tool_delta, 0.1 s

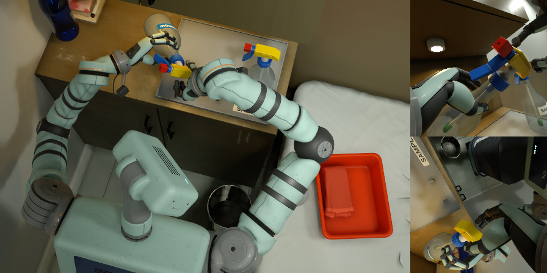R -45 1107 555, -32 47 82, -37 74 -56, 44, tips 13 11 105, 18 68 105, 3 68 105. L -84 1157 640, 83 54 11, -37 68 -63, 29, tips 7 -21 104, 20 -60 105, 2 -66 105. Base. Camera 2150, 0 94 34, 100 0 0

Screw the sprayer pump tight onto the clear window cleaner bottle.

R500500510500500500501t500500500i500499500m500500500 L500500500500500500485t504474491i499513497m501514496 B500500500
